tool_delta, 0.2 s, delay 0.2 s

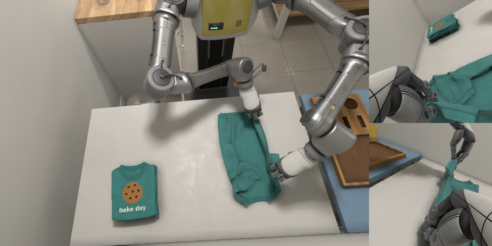R 256 889 486, 29 96 3, 9 0 -100, 0, tips 19 53 130, 27 63 136, 6 62 134, -11 57 132. L 285 817 203, 1 100 0, 87 -1 49, 0, tips 19 -51 131, 28 -62 135, 7 -62 135, -11 -56 131. Base. Camera 938, -7 89 44, 100 8 0

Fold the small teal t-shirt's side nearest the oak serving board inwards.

R492500498499506500500t504531480i493473487m500489495r500501500 L509479505496500502500t504467479i492526488m499514494r500500500 B500500500
